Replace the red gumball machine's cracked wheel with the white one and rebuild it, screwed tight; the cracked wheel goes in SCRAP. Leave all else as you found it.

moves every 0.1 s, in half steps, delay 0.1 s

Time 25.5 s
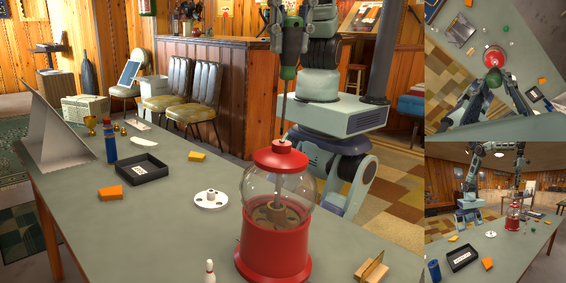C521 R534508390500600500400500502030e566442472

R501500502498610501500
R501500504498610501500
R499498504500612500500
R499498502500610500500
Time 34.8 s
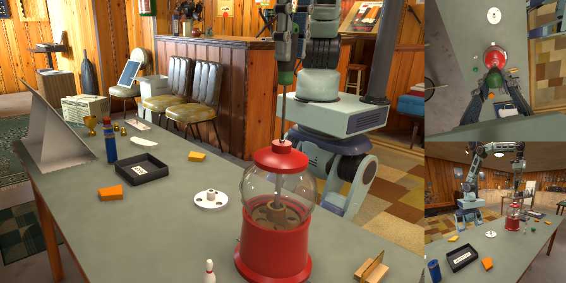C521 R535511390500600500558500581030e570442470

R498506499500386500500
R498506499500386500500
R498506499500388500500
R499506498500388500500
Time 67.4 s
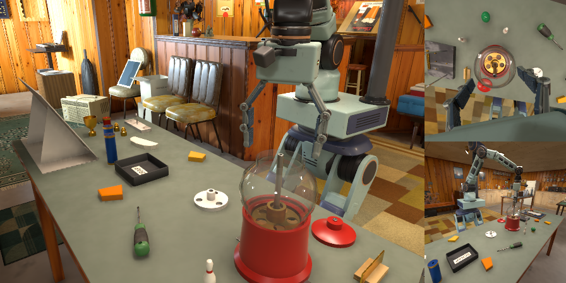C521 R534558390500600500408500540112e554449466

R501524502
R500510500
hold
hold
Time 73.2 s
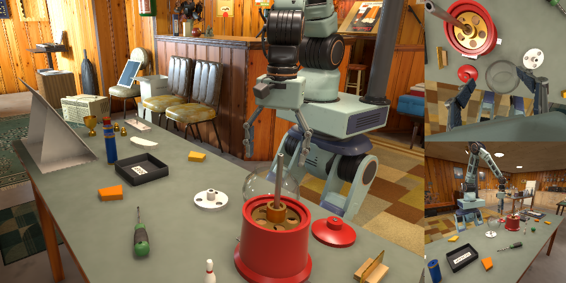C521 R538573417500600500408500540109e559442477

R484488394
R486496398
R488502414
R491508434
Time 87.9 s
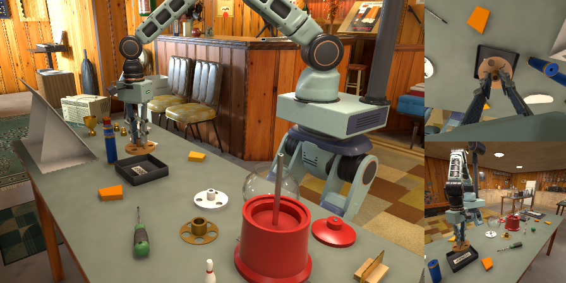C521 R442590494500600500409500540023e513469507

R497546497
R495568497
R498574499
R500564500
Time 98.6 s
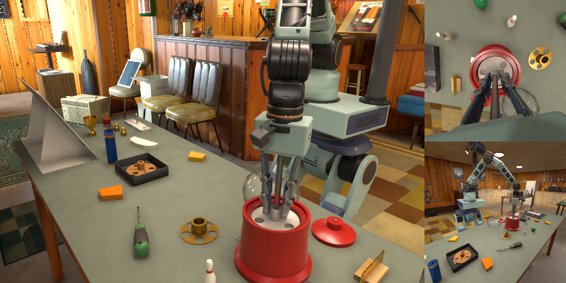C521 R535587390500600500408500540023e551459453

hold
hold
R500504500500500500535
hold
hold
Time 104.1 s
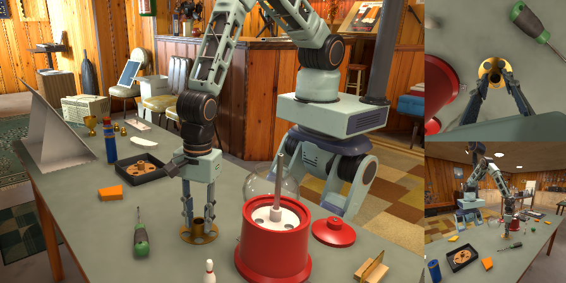C521 R494612414500600500409500540037e527474459

R502442499
R502422499
R505404497
R513396493
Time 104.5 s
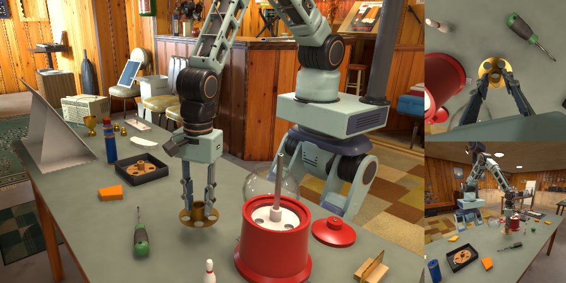C521 R495596413500600499408500540037e532464464

R520394489
R527396485
R537400476
R546406471
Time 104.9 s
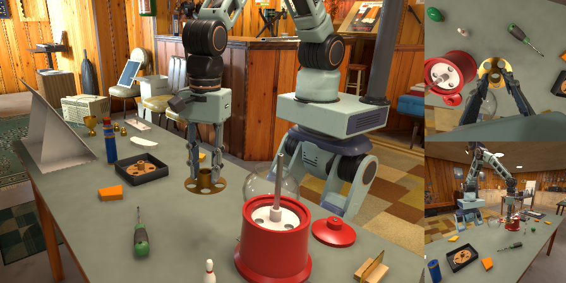C521 R501573410500600499409500540037e542453470

R551410468
R555412467
R557416464
R560420461
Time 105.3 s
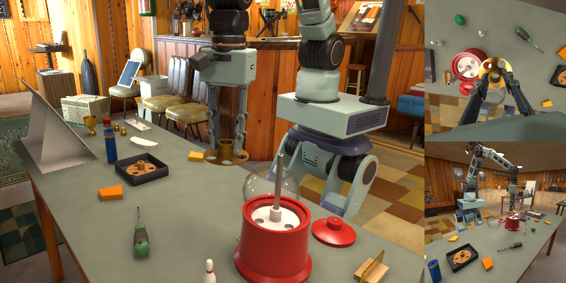C521 R513554403500600500409500540037e552447473

R569440457
R580460452
R575482453
R562498461
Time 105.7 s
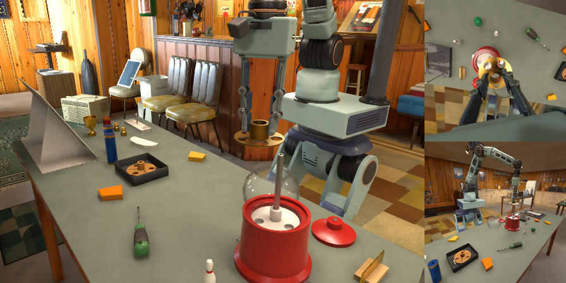C521 R529545393499600500408499540037e558445471

R539512475
R519516487
R507512496
hold
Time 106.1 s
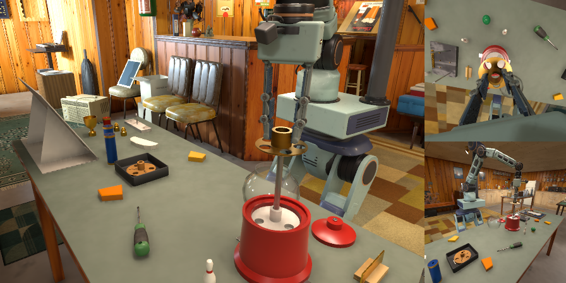C521 R535547390500600500408500540037e559446468

hold
hold
R500502500
R500508500
R500512500
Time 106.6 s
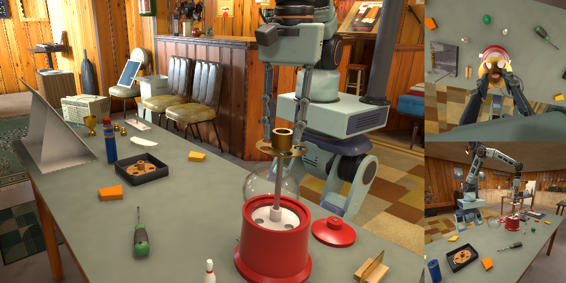C521 R535548390500600500408500540037e559446468

R500516500
R500518500
R500518500
R500518500
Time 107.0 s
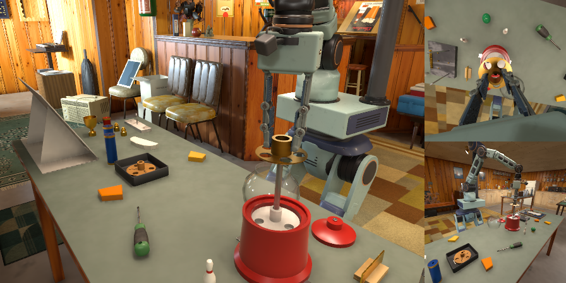C521 R535552390500600500408500540037e558447467

R500524500
R500542500
R500562500
R500580500
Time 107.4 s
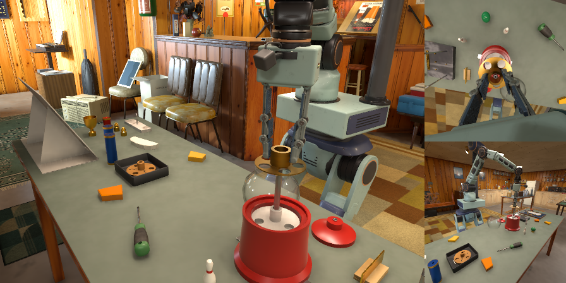C521 R535560390500600500408500540037e556449464

R498592501
R498588501
R500574500
R502552499
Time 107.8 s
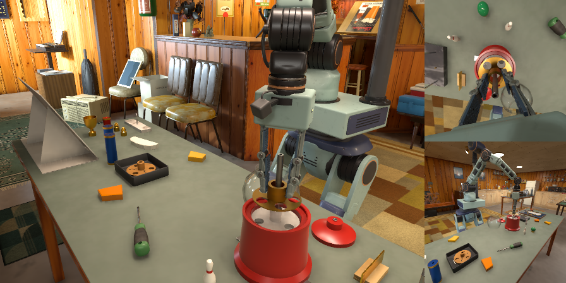C521 R534579390500600500409500540037e552456456

R500534500
R500520500
R501514502
R501508502
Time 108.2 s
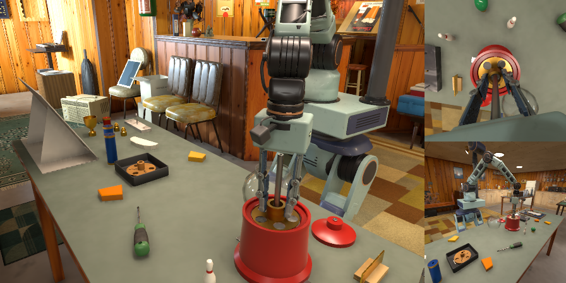C521 R535586389500600500408500540037e551459454

R500502500
hold
hold
R500502500500500500521
hold
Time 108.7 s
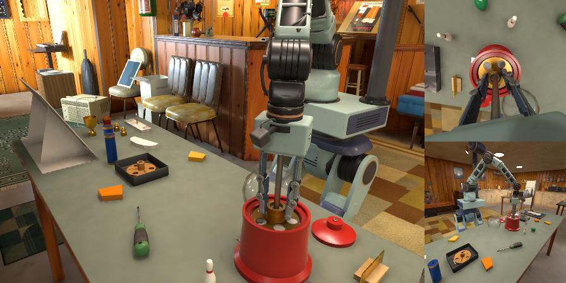C521 R535587390500600500409500540038e551459454

hold
hold
hold
hold
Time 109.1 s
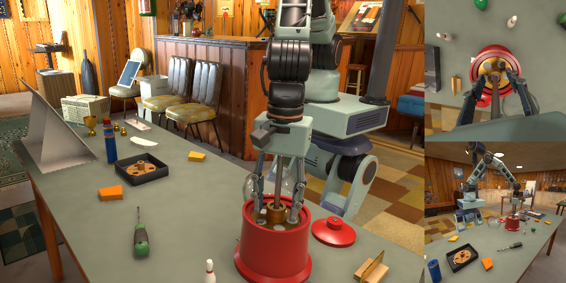C521 R535587390500600500408500540058e551459454

R500490500
R500468500
R500440500
R500416500
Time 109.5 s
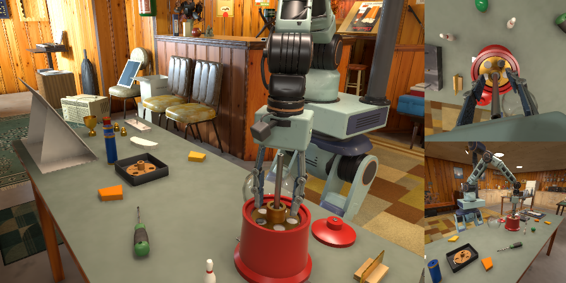C521 R535580390500600500408500540058e553456457

R500400500
R500392500
R501400502
R501416504
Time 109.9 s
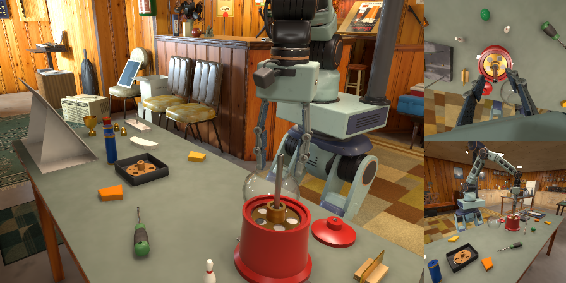C521 R534558390500600499408500540058e558448465

R503440518
R506466538
R508500560
R510530578
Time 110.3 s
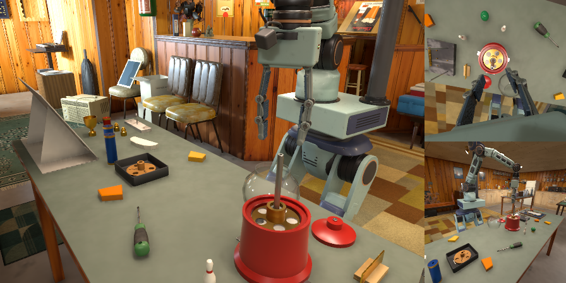C521 R536550398500600500408500540058e562443474

R512550586
R513560590
R511562590
R511564590
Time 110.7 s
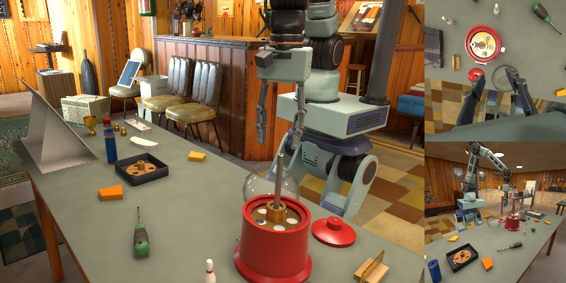C521 R538562417500600499408500540058e566439482

R512562586
R512560584
R510550570
R507534550
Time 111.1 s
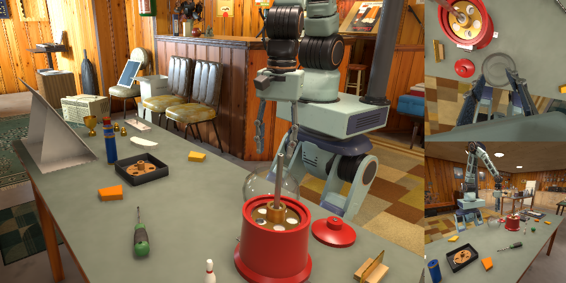C521 R541575435500600499408500540058e566438486

R503518528
R501508510
R501502502
hold
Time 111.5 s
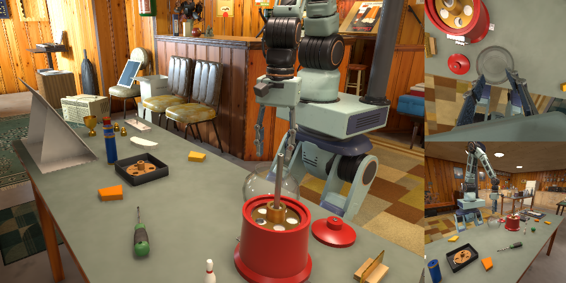C521 R541578439500600500408500540058e566438486

hold
R500512500500500500540
R500524500500500500540
R499530498500500500540
R499528498500500500540
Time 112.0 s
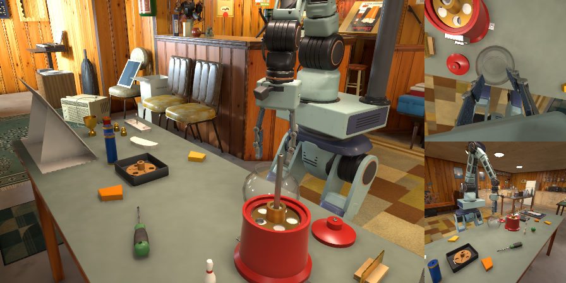C521 R541581439500600500408500540073e563439483

R500528500500500500533
R500528500
R500528500
R500526500
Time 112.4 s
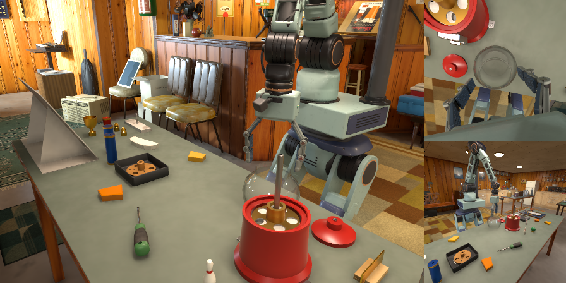C521 R541587438500600500409500540112e559442478

R501516502
hold
hold
hold
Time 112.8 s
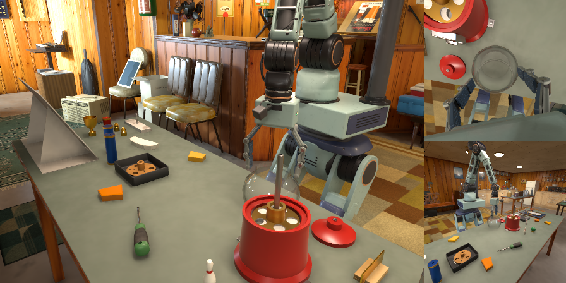C521 R541590439500600500408500540112e558442477

R500500500500500500460
R500500500500500500460
R500500500500500500460
R500500500500500500460
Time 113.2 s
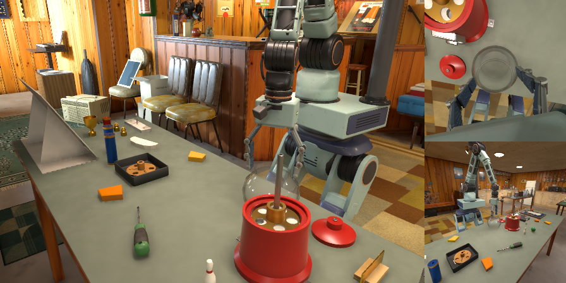C521 R541590439500600500408500540095e559442477

R500500500500500500460
R500500500500500500490
R500500500500500500490
R500500500500500500490
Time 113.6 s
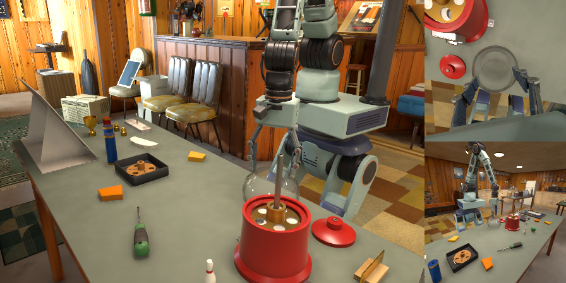C521 R541590439500600500408500540091e559442477

R500498500
R500484500
R500466500
R500442500
R499420498
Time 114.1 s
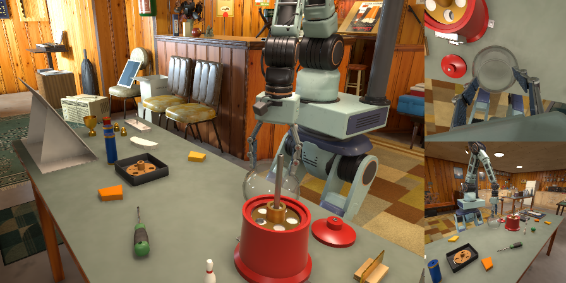C521 R541585439500600500408500540091e563439482

R499402498
R499394496
R498392486
R496396470
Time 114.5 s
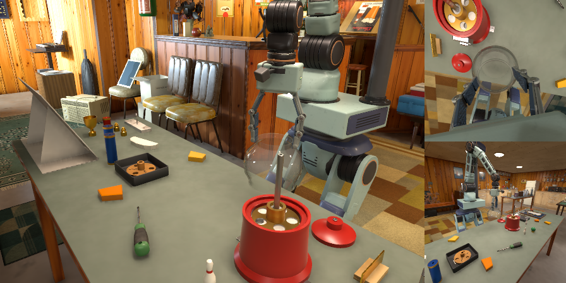C521 R541563438500600500408500540091e576434496

R494402454
R493410442
R491412436
R489414435
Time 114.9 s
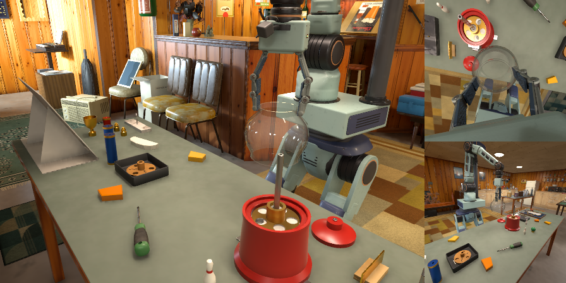C521 R540542427500600501408499540091e577434496

R489416435
R491422434
R491444434
R489466428
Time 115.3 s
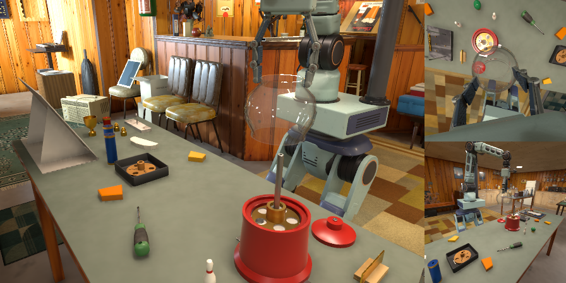C521 R537524413500600501408500540091e572436490

R488488416
R487506410
R489528426
R493550450
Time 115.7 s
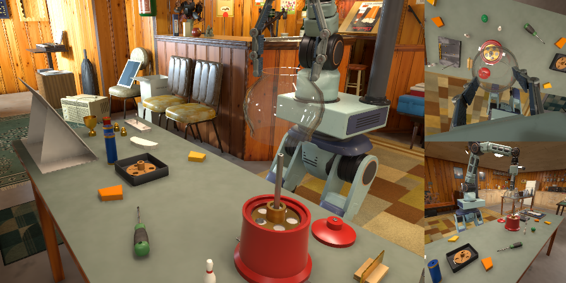C521 R535523395500600501408500540091e563442475

R497574474
R499594490
R498600501
R499590502
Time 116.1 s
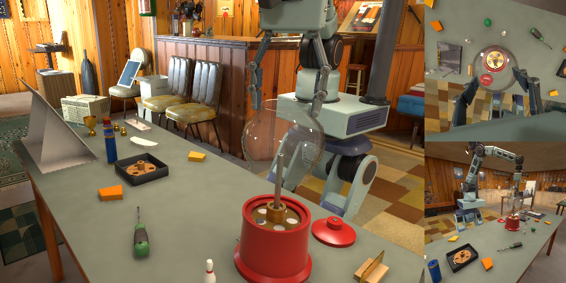C521 R535541389500600500408500540091e559445469

R501570502
R500546500
R500520500
hold
